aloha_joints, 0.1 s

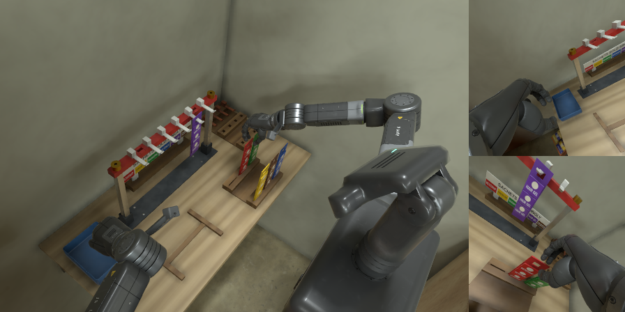R joints 87 82 -111 101 53 -29 43, 465 -454 195, 11 -1 -99, 99 0 11, 18, tips 15 30 125, 24 63 125, 6 63 126, -10 40 65, -21 39 59. L joints 84 54 -86 127 44 -71 82, 459 146 323, 14 -17 -98, -99 -1 -14, 31, tips 15 -23 125, 24 -70 125, 6 -70 125, -10 -40 66, -22 -39 59. Torso joints 370. Base. Camera 70 386 1127, 32 -59 -74, -81 -58 11
[1.465, 0.944, -1.500, 2.213, 0.774, -1.243, 1.438, 0.32, 0.015, -0.023, 0.125, 0.024, -0.070, 0.125, 0.006, -0.070, 0.125, -0.010, -0.040, 0.066, -0.022, -0.039, 0.059, 1.514, 1.433, -1.933, 1.770, 0.933, -0.503, 0.748, 0.19, 0.015, 0.030, 0.125, 0.024, 0.063, 0.125, 0.006, 0.063, 0.126, -0.010, 0.040, 0.065, -0.021, 0.039, 0.059, 0.370, 0.000, 0.000, 0.000]

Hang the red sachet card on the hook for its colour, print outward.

[1.465, 0.944, -1.500, 2.213, 0.774, -1.243, 1.438, 0.32, 0.015, -0.024, 0.125, 0.024, -0.070, 0.125, 0.006, -0.070, 0.125, -0.010, -0.040, 0.066, -0.021, -0.039, 0.059, 1.515, 1.434, -1.932, 1.770, 0.932, -0.503, 0.748, 0.08, 0.015, 0.036, 0.125, 0.024, 0.058, 0.125, 0.006, 0.057, 0.126, -0.010, 0.040, 0.065, -0.021, 0.039, 0.059, 0.370, 0.000, 0.000, 0.000]
